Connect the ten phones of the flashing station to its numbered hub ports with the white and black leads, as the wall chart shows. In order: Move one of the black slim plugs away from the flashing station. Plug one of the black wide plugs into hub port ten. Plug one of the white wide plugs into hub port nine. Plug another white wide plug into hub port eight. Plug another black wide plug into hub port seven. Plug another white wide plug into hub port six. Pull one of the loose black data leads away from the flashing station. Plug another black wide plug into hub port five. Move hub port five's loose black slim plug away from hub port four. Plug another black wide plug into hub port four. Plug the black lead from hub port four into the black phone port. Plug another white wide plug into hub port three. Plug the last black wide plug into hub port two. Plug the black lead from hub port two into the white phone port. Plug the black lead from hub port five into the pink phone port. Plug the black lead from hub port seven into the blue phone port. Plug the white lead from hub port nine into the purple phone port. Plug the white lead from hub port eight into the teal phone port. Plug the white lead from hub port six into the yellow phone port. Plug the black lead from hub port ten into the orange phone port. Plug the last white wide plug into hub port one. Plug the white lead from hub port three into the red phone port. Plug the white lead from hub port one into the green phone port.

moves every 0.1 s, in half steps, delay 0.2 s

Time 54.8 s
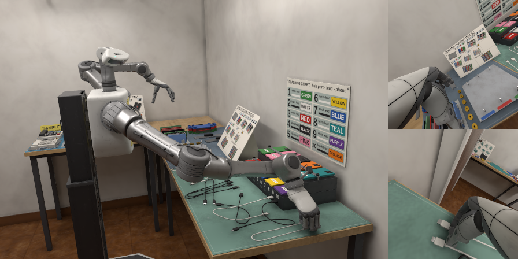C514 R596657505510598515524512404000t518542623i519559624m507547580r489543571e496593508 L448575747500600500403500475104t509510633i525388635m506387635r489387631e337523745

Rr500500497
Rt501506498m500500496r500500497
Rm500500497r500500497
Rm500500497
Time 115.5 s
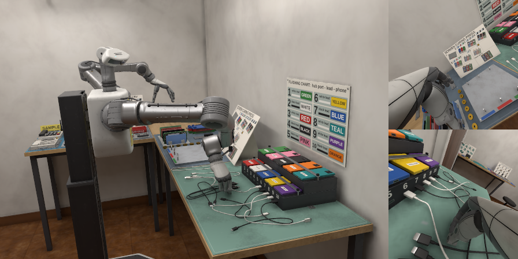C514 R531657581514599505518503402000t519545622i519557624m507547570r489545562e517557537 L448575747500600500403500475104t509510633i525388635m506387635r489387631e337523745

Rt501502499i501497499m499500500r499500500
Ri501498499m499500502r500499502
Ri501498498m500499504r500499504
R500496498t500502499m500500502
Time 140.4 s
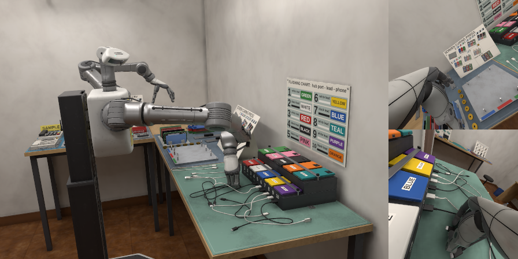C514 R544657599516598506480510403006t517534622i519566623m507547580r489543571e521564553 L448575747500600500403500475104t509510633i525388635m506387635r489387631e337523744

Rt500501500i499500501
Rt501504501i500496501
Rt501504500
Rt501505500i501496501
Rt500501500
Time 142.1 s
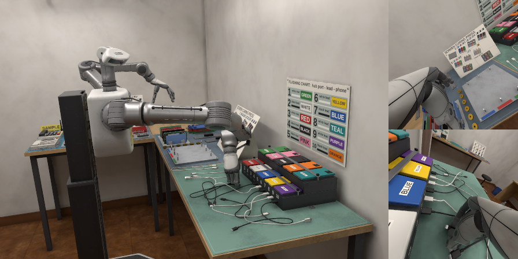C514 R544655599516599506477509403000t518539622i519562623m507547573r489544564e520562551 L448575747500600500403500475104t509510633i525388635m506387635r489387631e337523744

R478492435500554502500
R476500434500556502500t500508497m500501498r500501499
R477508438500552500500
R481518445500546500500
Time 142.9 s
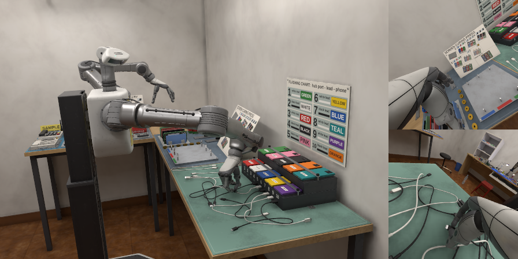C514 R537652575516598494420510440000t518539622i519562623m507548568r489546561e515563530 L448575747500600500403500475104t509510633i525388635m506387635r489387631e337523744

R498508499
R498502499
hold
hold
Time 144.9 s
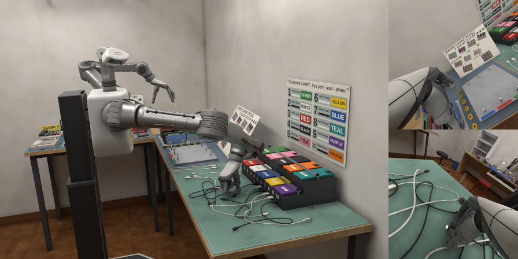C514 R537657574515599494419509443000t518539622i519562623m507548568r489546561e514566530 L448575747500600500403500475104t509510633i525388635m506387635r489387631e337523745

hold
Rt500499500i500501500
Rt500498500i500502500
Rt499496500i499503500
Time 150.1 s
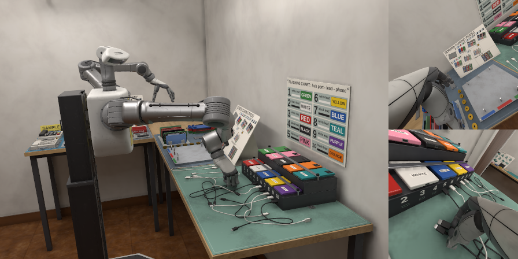C514 R536657602505598518555512417000t518540622i520562623m507547580r489544571e519557544 L448575747500600500403500475104t509510633i525388635m506387635r489387631e337522745

Rt501505498i501496498m500500499r500500499
Rt501508497i501493497m500500496r500500497
Rt501509497i501492497
Rt501509497m500500496r500500497
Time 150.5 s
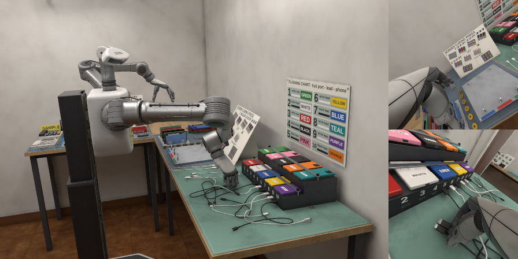C514 R536657602505598518555512417000t518542623i519560623m507547580r489544571e519557544 L448575747500600500403500475104t509510633i525388635m506387635r489387631e337522745

Rt501508497m500500497r500500497
Rt501508497m500500497r500500497
R500500498t501508497m500500497r500501497
R500492498
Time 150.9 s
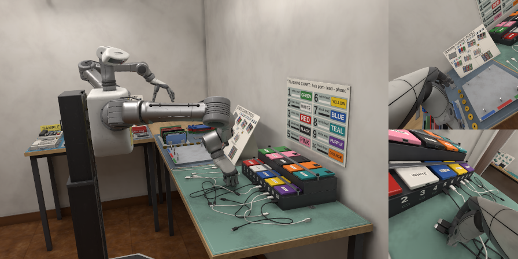C514 R536657602505598518555512417000t518543622i519559623m507547575r489544567e519557544 L448575747500600500403500475104t509510633i525388635m506387635r489387631e337522745

R498480499t501508497m500500497r500501497
R498464499500502500500
R501454496500508500500t501508497m500500497r500501497
R511454487500532498500
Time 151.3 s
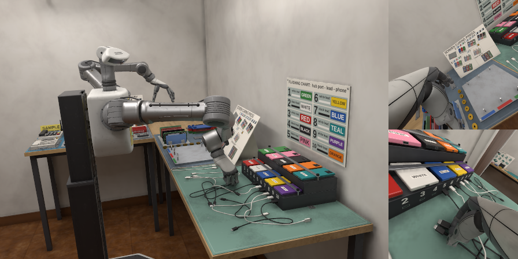C514 R537656602505598518555512417000t518543622i519559624m507547572r489545563e519556544 L448575747500600500403500475104t509510633i525388635m506387635r489387631e337522745

R524466480498554499500t501508497i502492496m500501498r500501498
R546496485498554500500
R563522495498540500500
R556530503500520500500
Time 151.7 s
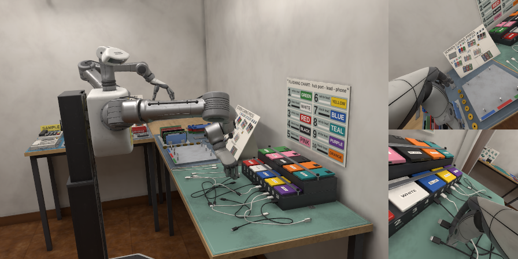C514 R539647600509598516535512407000t518543622i519559624m507547568r489546560e519553543 L448575747500600500403500475104t509510633i525388635m506387635r489387631e337522745

R538522505
R517510502500500498500
hold
hold
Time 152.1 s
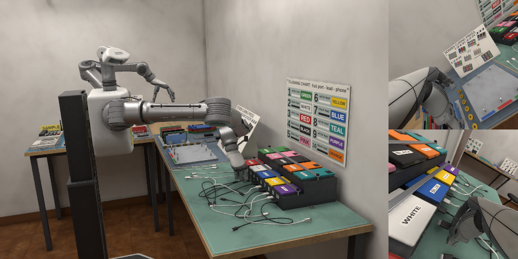C514 R550652600511599513517511402000t518544622i520559624m507548568r489546560e520558548 L448575747500600500403500475104t509510633i525388635m506387635r489387631e337522744

hold
hold
hold
R500498498502500500500
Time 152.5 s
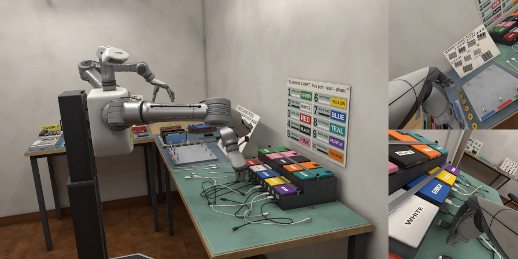C514 R552652601512598513517511402000t518544622i520559624m507548568r489546560e520559549 L448575747500600500403500475104t509510633i525388635m506387635r489387631e337522744

R502500500505504497500
R504504501507508496500
R506504501505506497500
R506500499
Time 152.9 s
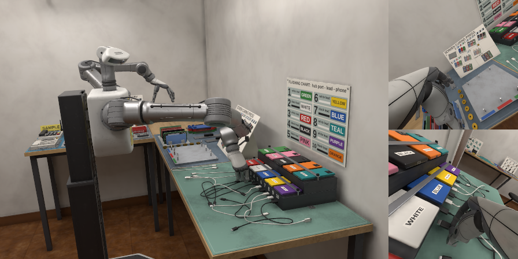C514 R552652601513598514516512402000t518544622i520559624m507548568r489546560e520559548 L448575747500600500403500475104t509510633i525388635m506387635r489387631e337522744

R506498501
R506498501
R508498500
R508498500
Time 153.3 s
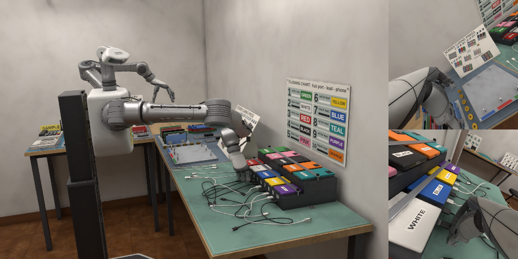C514 R554653601514598516514514402000t518544622i520559624m507548568r489546560e520560548 L448575747500600500403500475104t509510633i525388635m506387635r489387631e337522744

hold
hold
hold
hold
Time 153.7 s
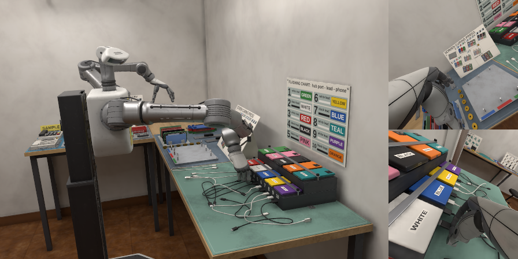C514 R554653601514598516514514402000t518544622i520559624m507548568r489546560e520560549 L448575747500600500403500475104t509510633i525388635m506387635r489387631e337522745

hold
R511498502
R515498503
R519498502
R521498503
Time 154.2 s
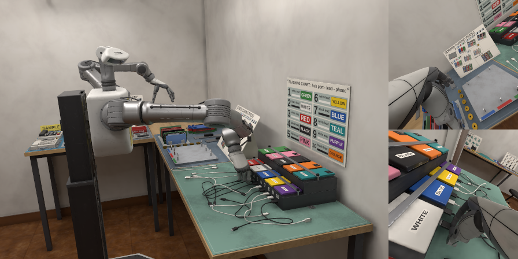C514 R555653602514598516514514402000t518544622i520559624m507548568r489546560e520560549 L448575747500600500403500475104t509510633i525388635m506387635r489387631e337522745

R521498503
Rt500506497i500494497
R517498502t500505498i500495498m499500502r500500502
R508498498502500500500
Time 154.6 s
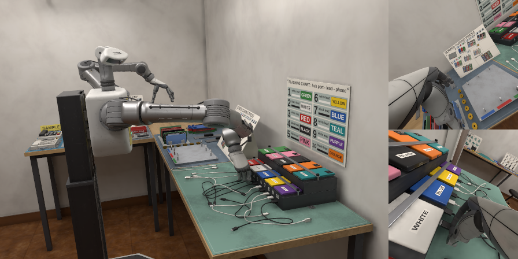C514 R555653602514598516514514402000t518544622i520559623m507548568r489546560e520560549 L447575747500600500403500475104t509510633i525388635m506387635r489387631e338522745

R497498497m500500503r500499503
R495498495
R495498495
Rm500500502r500500501
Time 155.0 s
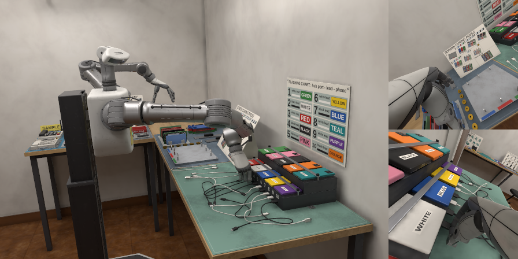C514 R556653602515598517514514402000t518543622i519559624m507548570r489546562e520560549 L448575748500600500403500475104t509510633i525388635m506387635r489387631e337522745

Ri501496498m500500501
Ri501495498m499500500
Rm500500499r500500499
hold
Rr501500500
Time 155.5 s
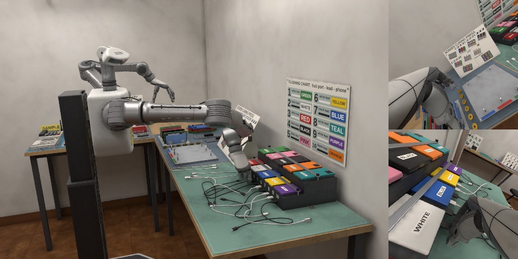C514 R556653602515598517514515402000t518543623i520559624m507548572r489545564e520560549 L448575747500600500403500475104t509510633i525388635m506387635r489387631e337522744

Rt500502499i500499499m500500502r500499502
Rt499496499i499504499m500498504r500499506
Rt499492500i499508500m500500504r500498507
Rt499492500i499508500m500498505r500499506
hold
Rm499499504
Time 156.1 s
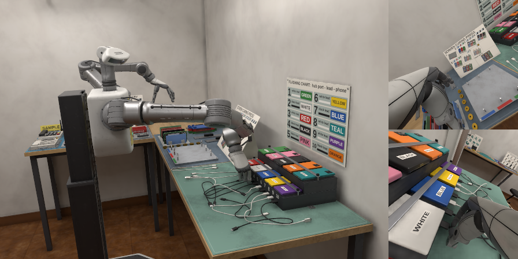C514 R555653602515598517514515402000t518540622i519562623m507547574r489544568e520560548 L448575747500600500403500475104t509510633i525388635m506387635r489387631e337522744

hold
hold
Rm500501501
R498496499i500500501
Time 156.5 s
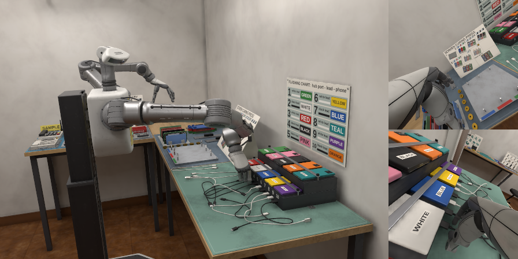C514 R555653602515598517514515402006t517534622i518567623m507546579r489543571e520560548 L448575747500600500403500475104t509510633i525388635m506387635r489387631e337522744

R498490499m500501501
R494480499
R482458502498496500500
R465444510494490499500i500499499
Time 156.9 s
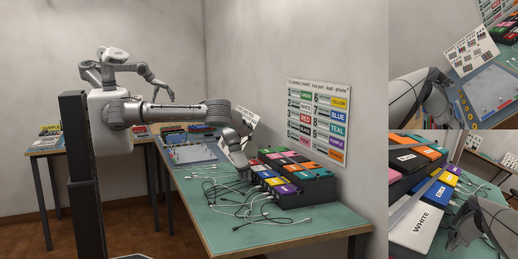C514 R555652602515598517514515402007t517534622i518568624m507546580r489543571e520559548 L448575747500600500403500475104t509510633i525388635m506387635r489387631e337522744

R442462534485478499500
R429490554480470501500
R442510549484478502500
R463516527
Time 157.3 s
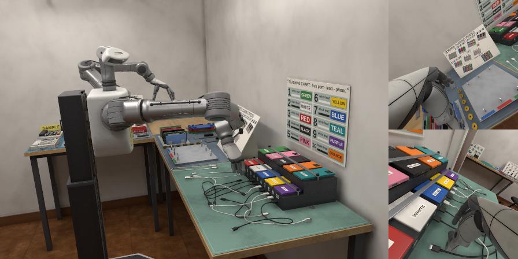C514 R546644607513598511526508404007t517534622i519567624m507547580r489543571e520553551 L448575747500600500403500475104t509510633i525388635m506387635r489387631e337522744

R481512509498498500500
hold
hold
hold
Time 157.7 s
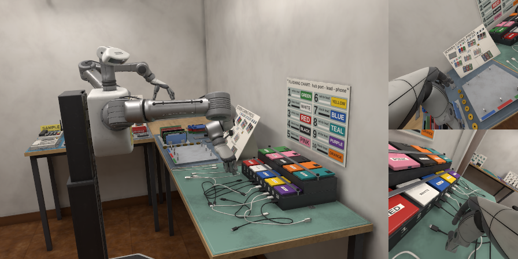C514 R539646612513599507533502405007t517534622i519567624m507547580r489543571e521555560 L448575748500600500403500475104t509510633i525388635m506387635r489387631e337522745

hold
hold
hold
hold
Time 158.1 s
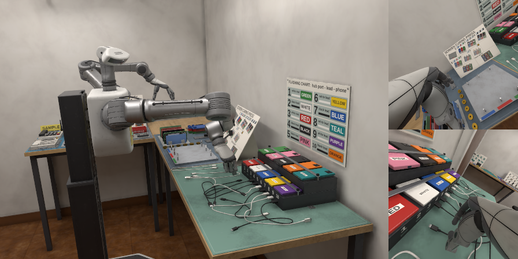C514 R539646612512599507533502406007t517534622i519567624m507547580r489543571e521555560 L448575748500600500403500475104t509510633i525388635m506387635r489387631e337522744

R509512502502502500500
R518528506500504500500
R520542508500506500500
R518548506
R511538504
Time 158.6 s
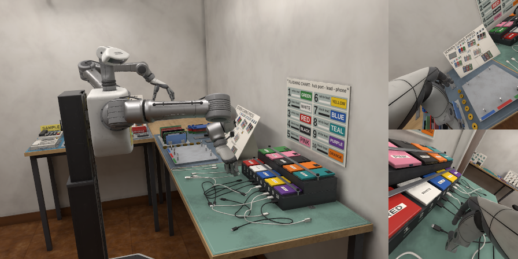C514 R541649613512599507531502405007t517534622i519567624m507547580r489543571e522557562 L448575747500600500403500475104t509510633i525388635m506387635r489387631e337522744

R502522500
R497508497
R497502497
R498502499500502500500
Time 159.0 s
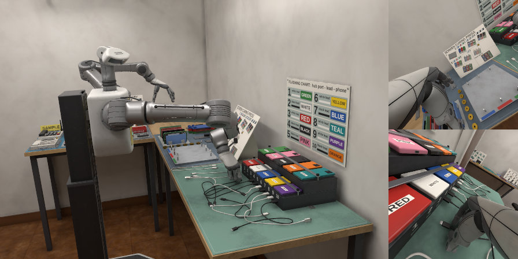C514 R544657615512599506529503404007t517534622i519567624m507547580r489543571e522563564 L448575747500600500403500475104t509510633i525388635m506387635r489387631e337522744

Ri499501501
hold
Rt500502500i499500501
Rt501505500i500496501
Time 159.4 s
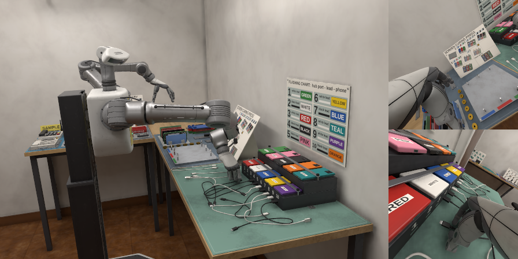C514 R544658614513599506529502404006t517534622i518567623m507547580r489543571e522563565 L448575747500600500403500475104t509510633i525388635m506387635r489387631e337522745

hold
Rt501505500
Rt501505500i501496500
Rt501505500i501496500
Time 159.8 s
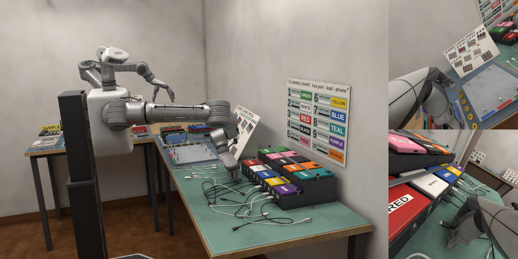C514 R544657614513599506529502404001t518538622i519564623m507547580r489543571e522563565 L448575747500600500403500475104t509510633i525388635m506387635r489387631e337522745

R500502498t501505500i501496500
Rt501504500i500496501
Rt500501500i499500500
Rt500505498i500496498m500500498r500500499
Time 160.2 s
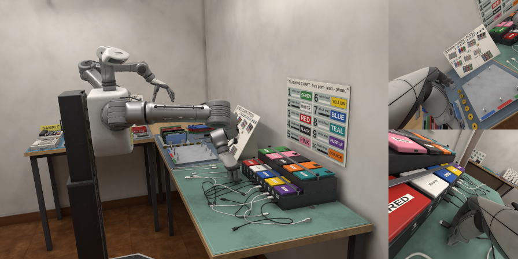C514 R544658614513599506529502404000t518544622i520560623m507547580r489543571e522563565 L448575747500600500403500475104t509510633i525388635m506387635r489387631e337522745

Rt501506498i501495498m500500497r500500497
Rm500500496
Rm500500496r500500497
Rm500500497r500500497
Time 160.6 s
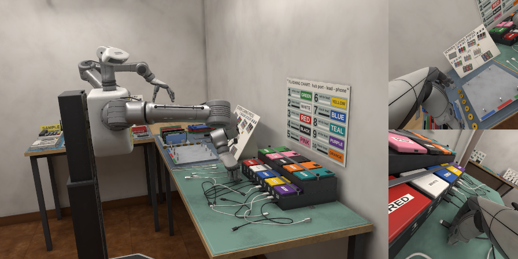C514 R544658614513599506529502404000t519545622i520559623m507547578r489543569e522563565 L448575747500600500403500475104t509510633i525388635m506387635r489387631e337522745

hold
R499494496m500501498r500501498
R499484496
R498470499
